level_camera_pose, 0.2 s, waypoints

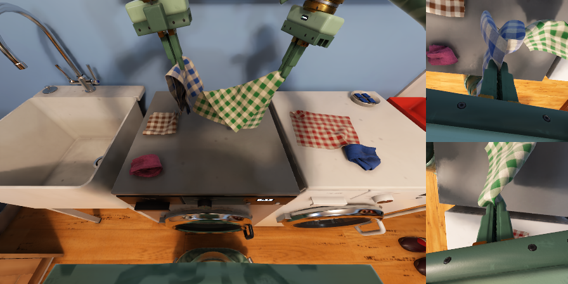R 192 181 388, -20 98 -6, -31 0 95, 3. L -87 158 372, 16 99 -1, 99 -16 0, 4. Base. Head 0 52. Camera 1297, 0 78 62, 100 0 0
R548545347480598494469500595003 L478539343516599499599484500004 B500500500 E500500

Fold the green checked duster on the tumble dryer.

L478540343516599499599484500000 E501500
